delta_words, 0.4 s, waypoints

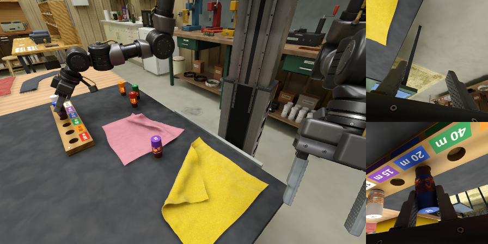R -492 313 567, -56 80 -22, 36 0 -93, 29. L 191 243 126, -27 87 -42, 84 0 -54, 66. Base. Camera 1189, -1 57 82, 100 2 0

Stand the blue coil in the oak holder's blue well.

R down 10 tipaway 0 close 3 L right 1 tipaway 1 B500500500
